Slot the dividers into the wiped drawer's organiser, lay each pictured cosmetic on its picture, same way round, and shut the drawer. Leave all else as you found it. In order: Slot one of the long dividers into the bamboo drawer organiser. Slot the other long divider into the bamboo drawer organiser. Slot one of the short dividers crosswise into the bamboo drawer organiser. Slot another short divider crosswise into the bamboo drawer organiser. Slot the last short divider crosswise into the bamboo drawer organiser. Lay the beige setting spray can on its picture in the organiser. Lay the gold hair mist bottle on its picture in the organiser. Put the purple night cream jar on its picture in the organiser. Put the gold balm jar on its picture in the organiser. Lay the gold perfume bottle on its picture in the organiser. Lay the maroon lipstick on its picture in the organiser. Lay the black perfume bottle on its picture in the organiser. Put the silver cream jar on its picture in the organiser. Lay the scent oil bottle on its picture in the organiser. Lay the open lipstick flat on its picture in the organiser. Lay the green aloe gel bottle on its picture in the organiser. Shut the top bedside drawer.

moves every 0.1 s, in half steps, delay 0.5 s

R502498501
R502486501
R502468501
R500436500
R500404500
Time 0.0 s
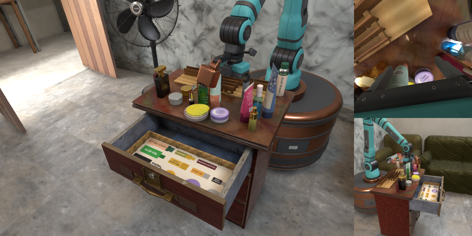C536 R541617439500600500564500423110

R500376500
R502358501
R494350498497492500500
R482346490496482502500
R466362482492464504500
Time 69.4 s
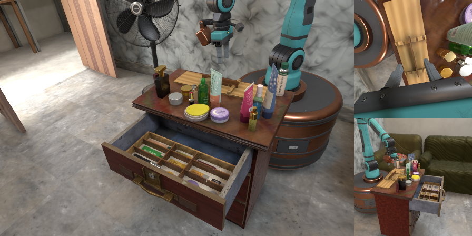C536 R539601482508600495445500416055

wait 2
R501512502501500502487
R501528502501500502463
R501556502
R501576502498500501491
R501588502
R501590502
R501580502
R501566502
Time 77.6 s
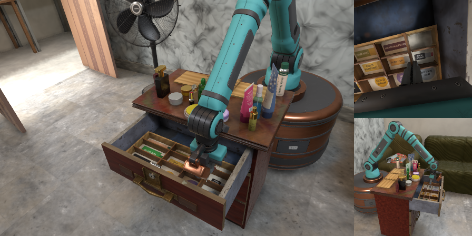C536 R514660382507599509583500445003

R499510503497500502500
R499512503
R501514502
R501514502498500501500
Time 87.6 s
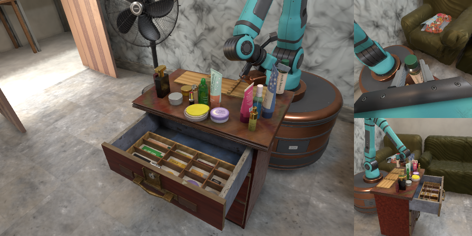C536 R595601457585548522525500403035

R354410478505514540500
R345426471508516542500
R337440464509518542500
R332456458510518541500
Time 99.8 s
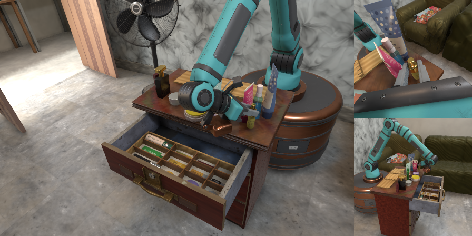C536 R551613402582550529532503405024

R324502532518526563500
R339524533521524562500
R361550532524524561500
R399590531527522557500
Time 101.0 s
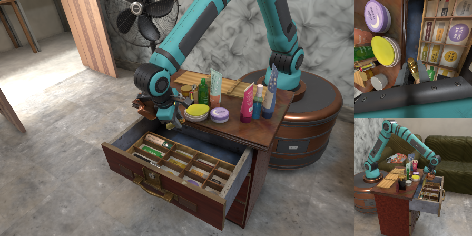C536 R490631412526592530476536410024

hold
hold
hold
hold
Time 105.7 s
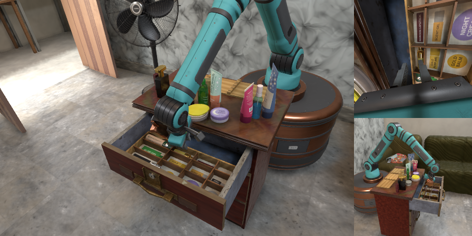C536 R495650409515592537463540416031

R613438551471534528500
R615460560469536526506
R604474558470534521500
R586476550473530517500
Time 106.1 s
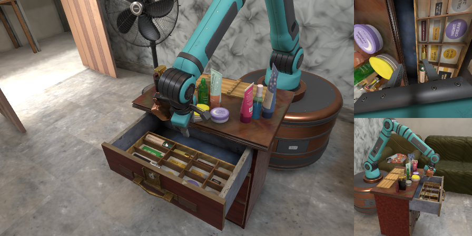C536 R499628407510594534460535415062

R562478538479522509500
R542482525484516506500
R523488514
hold
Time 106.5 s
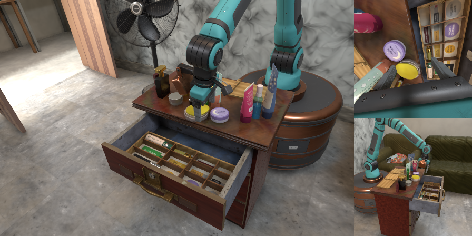C536 R515616413501598519444516419091

hold
hold
hold
hold
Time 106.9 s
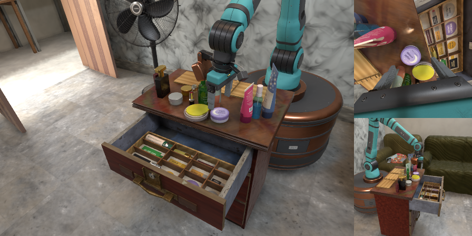C536 R527613420495600506432502427091

hold
R500510503500500500497
R499524504500500500496
R497548506
R496564507
R496568507
R496562504500500500496
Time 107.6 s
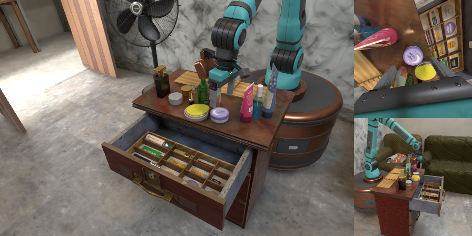C536 R528612420495600505431500428091

R498548504
R500534503500500500496
R500518503
R499506501499500501497
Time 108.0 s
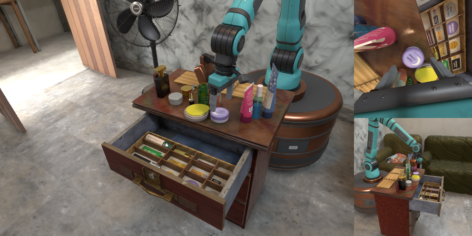C536 R528618421495600505431500428087

hold
R501498501500500500496
R501498501
R501498501500500500496
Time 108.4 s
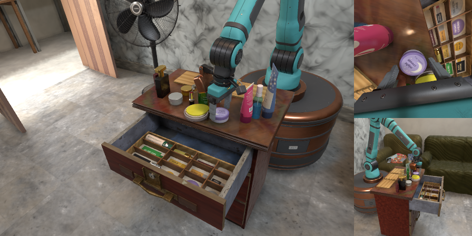C536 R527627421495600505431500428079

hold
R501498501500500500496
hold
hold
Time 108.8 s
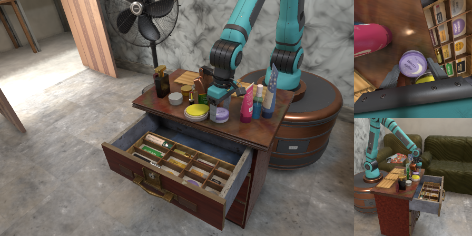C536 R527628421495600505431500428072

hold
R500480500
R499466493500502500500
R488462462497512497500
R476474426494524497500
R451490394496540496500
R430504376497552497500
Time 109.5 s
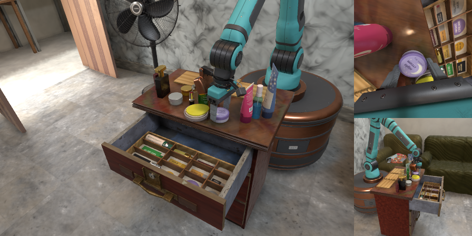C536 R527628421495600505431500428069

R412522375498562499500
R403544382499564502500
R405570394499562502500
R412590402497556501500
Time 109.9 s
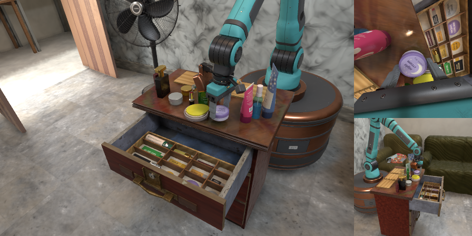C536 R526624417496600504427500431069

R425608411496548500500
R434614420496540501500
R448608433496532501500
R460594447496524501500
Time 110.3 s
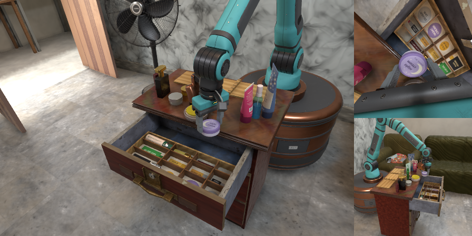C536 R516626400499600504412501452069

R474570463496516501500
R484548476496510500500
R491524487498506500500
hold
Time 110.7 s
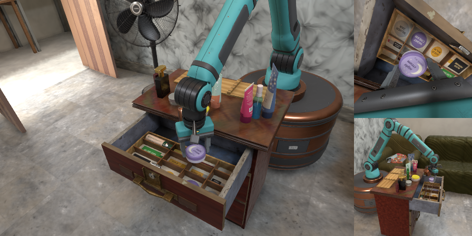C536 R502640384500600504402500481069

hold
hold
hold
hold
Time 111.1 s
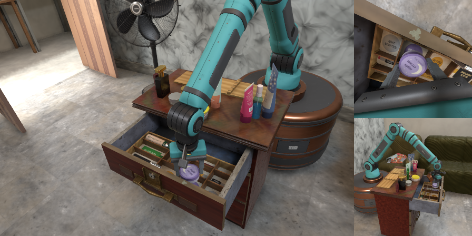C536 R495656375500600502400500495069

hold
R500508502
R500522504
R500536504
R502544504
R502544502
R500540500
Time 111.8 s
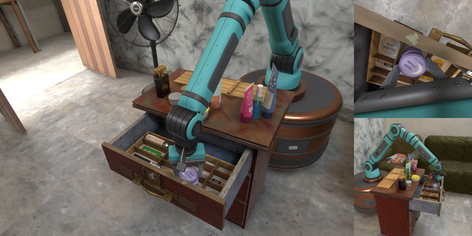C536 R495657374500600502400500496069

R500530500
R500518500
hold
R500502502
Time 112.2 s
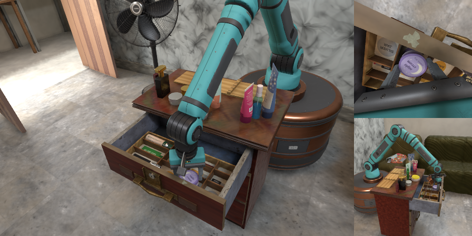C536 R495662375500600502400500496069

hold
hold
hold
hold
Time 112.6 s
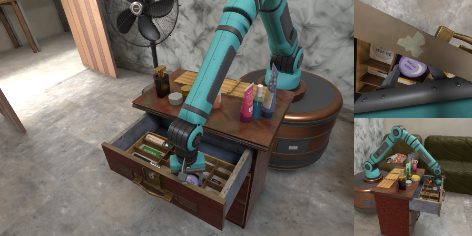C536 R495668375500600502400500496069

R500498500500500500510
R500498500500500500504
R500492502
R500480502
R502466502
R502454502
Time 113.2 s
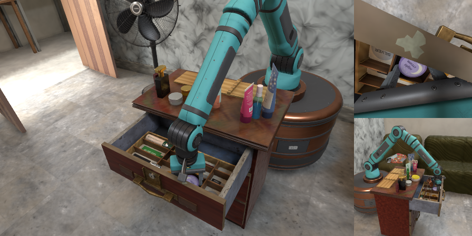C536 R495669375500600502400500496069

R500454500
R500460500
R500472502
hold
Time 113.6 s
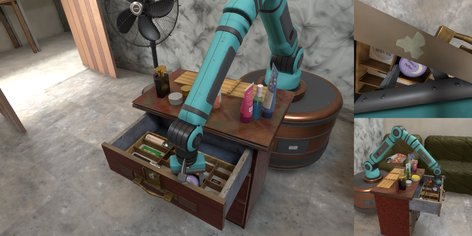C536 R495668375500600502400500496073

R500492502
hold
hold
hold
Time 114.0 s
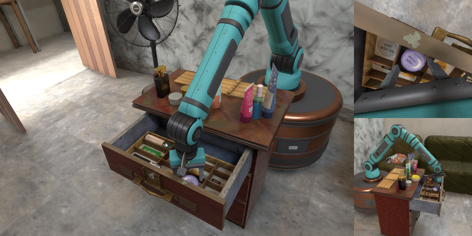C536 R495662375500600502400500496073

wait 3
R499484514
R499466528
R498436554498502500500
R495410576
R494390598500504500500
R494380610500506500500
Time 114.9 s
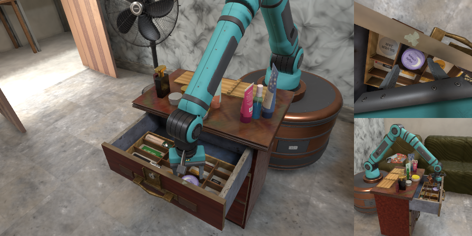C536 R495660375500600502400500496073

R496376618500510500500
R495376624500514500500
R497378628500516500500
R495382632500520500500
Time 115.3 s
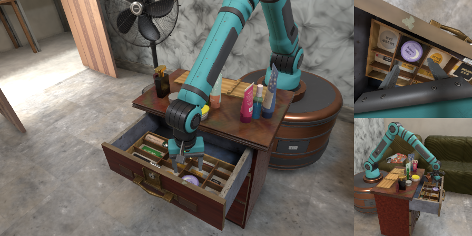C536 R494655379500600501400500496073

R496388636500524500500
R498394640500530500500
R499402645500538500500
R501410649500544500500
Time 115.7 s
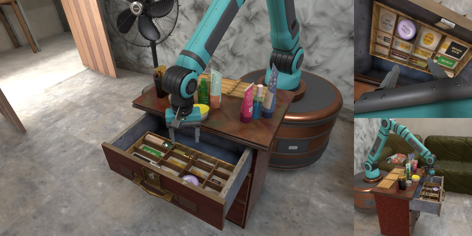C536 R493634398500600501400500501073

R504422656500554500500
R505440662500558500500
R514474661500550500500
R521510654500536500500
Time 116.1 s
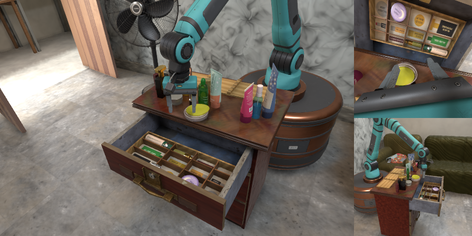C536 R493619417500600500401500511073

R527538632
R526552607500506500500
R522548575501498502500
R516536549503496501500
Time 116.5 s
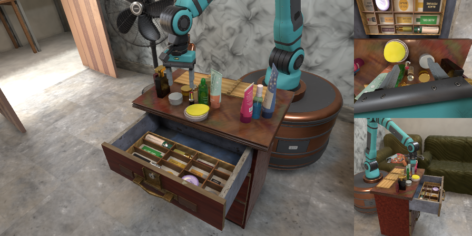C536 R493604443500600500408500539073

R509520527503496501500
R505508513
hold
hold
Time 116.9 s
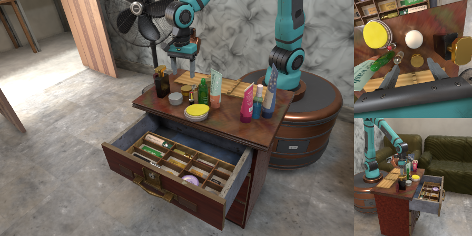C536 R496606463500600499415501552073

hold
hold
hold
hold
